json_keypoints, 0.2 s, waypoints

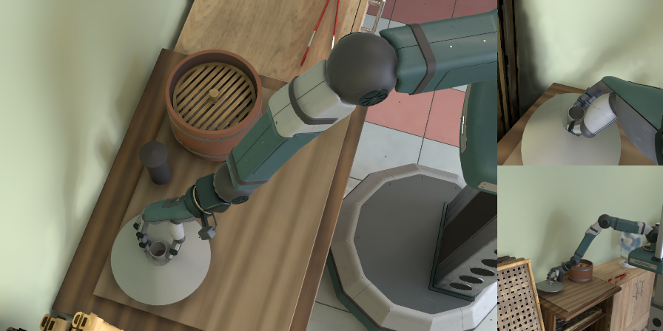R 633 393 92, 6 57 -82, 100 -10 0, 32, tips 15 21 124, 21 64 125, 3 71 126. Camera 370 659 1331, 10 -36 -93, -96 -28 0
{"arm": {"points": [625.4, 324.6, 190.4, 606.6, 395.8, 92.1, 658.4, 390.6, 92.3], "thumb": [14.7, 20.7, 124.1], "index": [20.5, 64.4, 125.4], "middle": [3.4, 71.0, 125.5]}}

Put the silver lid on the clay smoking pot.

{"arm": {"points": [623.9, 312.3, 241.3, 613.6, 383.0, 143.0, 650.9, 378.6, 143.1], "thumb": [17.1, 41.0, 119.2], "index": [20.1, 51.1, 121.3], "middle": [3.9, 62.9, 123.0]}}
